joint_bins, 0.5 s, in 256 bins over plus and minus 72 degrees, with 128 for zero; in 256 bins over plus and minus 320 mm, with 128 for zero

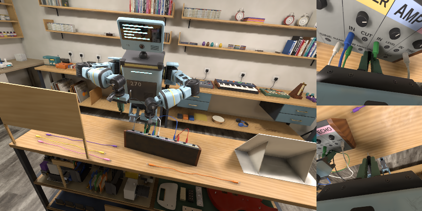R joints 116 23 -95 93 107 -91 -100, 450 -73 212, -16 1 -99, -19 -98 2, 11. L joints 109 29 -108 97 92 -69 -116, 483 112 85, 1 -9 -100, -5 -100 8, 11. Torso joints 476. Base. Camera 1287 204 719, -88 -3 -47, -8 99 8

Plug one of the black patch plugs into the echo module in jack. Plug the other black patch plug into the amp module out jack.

128 128 128 129 128 128 129 0 130 130 129 132 129 126 130 59 128 128 128 128
